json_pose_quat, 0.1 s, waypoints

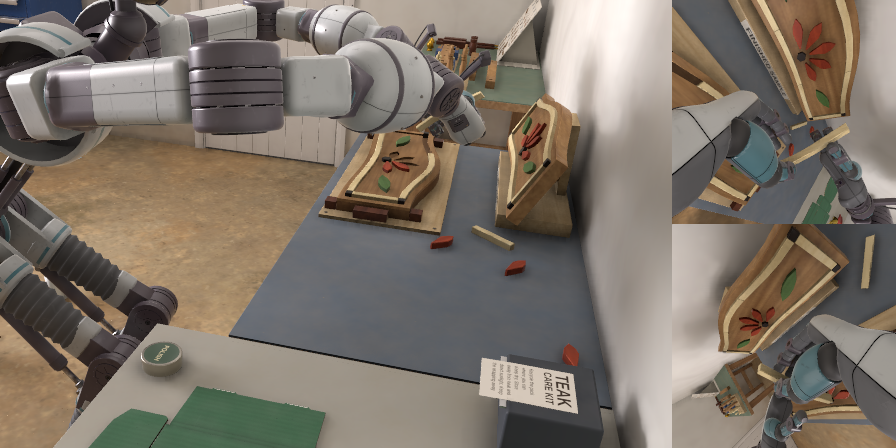R 832 138 220, -1 100 0, 50 0 -87, 9, tips 21 43 154, 34 71 155, 10 72 155. L 768 198 183, 5 -100 -2, -58 -5 81, 30, tips 21 -33 153, 34 -83 155, 9 -84 154. Camera 722 -1272 609, -9 89 -44, 99 13 6
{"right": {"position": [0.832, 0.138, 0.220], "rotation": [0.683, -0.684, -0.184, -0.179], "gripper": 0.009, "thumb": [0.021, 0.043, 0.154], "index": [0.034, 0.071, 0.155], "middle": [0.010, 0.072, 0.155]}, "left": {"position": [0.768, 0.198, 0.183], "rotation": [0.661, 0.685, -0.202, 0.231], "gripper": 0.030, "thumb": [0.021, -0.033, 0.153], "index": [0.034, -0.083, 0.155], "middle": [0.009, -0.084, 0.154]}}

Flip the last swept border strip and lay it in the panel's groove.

{"right": {"position": [0.832, 0.138, 0.219], "rotation": [0.683, -0.683, -0.187, -0.178], "gripper": 0.000, "thumb": [0.022, 0.052, 0.151], "index": [0.033, 0.065, 0.153], "middle": [0.009, 0.067, 0.153]}, "left": {"position": [0.777, 0.187, 0.188], "rotation": [0.675, 0.677, -0.209, 0.206], "thumb": [0.022, -0.033, 0.153]}}
